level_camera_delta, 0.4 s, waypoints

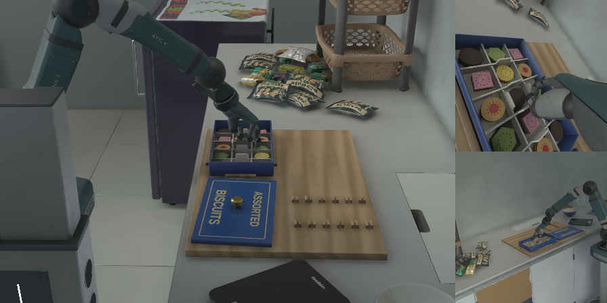R 21 730 1514, -14 99 -6, 91 15 39, 0, tips 33 78 95, 29 110 121, 5 41 64. Base. Camera 783, 0 44 90, 100 1 0

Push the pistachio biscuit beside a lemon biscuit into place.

R500500506500499500500t500501500i500500501m500500500 B500500501
